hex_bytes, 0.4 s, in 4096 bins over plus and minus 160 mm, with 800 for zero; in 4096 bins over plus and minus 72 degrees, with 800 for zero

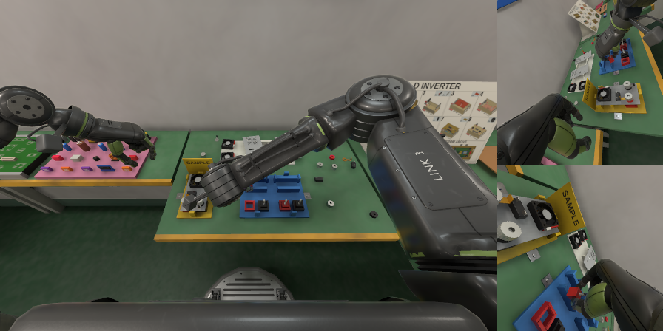R 0 438 291, 44 89 12, -25 -1 97, 7, tips 15 31 125, 15 61 126, 7 45 66, -10 42 58, -22 41 53. L -302 353 318, 0 100 0, -81 0 -58, 19, tips 15 -23 124, 15 -71 126, 7 -44 74, -10 -40 66, -21 -39 60. Base. Head 0 50. Camera 500, 0 77 64, 100 0 0

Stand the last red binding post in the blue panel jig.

8A560786D85F7BE8D8FFF8008008008008008008008008008008008008008008007FE800801800800800CBF800800800800800800800800800800800800800800800800800800800800
